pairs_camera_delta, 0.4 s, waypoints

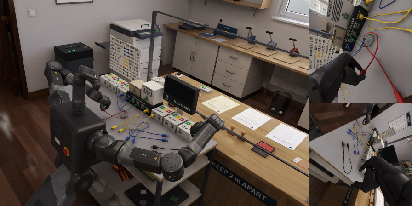R 236 199 1459, 17 72 67, -67 -42 61, 20, tips 15 22 125, 15 71 126, 7 44 75, -10 40 66, -21 39 60. L -366 44 1935, -34 59 73, -79 25 -57, 0, tips 15 -36 124, 16 -58 126, 6 -45 64, -10 -42 57, -22 -42 52. Base. Camera 1941, 9 -87 -49

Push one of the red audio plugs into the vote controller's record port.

R: position x=+0 y=+0 z=+0 rotation rx=+0.0 ry=+0.0 rz=+0.0 grip=+1 thumb thumb_x=+0 thumb_y=+0 thumb_z=+0 index index_x=+0 index_y=+0 index_z=+0 middle middle_x=+0 middle_y=+0 middle_z=+0 ring ring_x=+0 ring_y=+0 ring_z=-1 little little_x=+0 little_y=+0 little_z=+0 | L: position x=+8 y=+0 z=+7 rotation rx=-1.7 ry=+14.7 rz=+8.3 grip=-1 thumb thumb_x=+2 thumb_y=-10 thumb_z=-3 index index_x=+2 index_y=+10 index_z=-3 middle middle_x=+0 middle_y=+0 middle_z=+0 ring ring_x=+0 ring_y=-1 ring_z=-1 little little_x=+0 little_y=+0 little_z=-1 | base forward=+0 left=+0 turn_left=+0.0
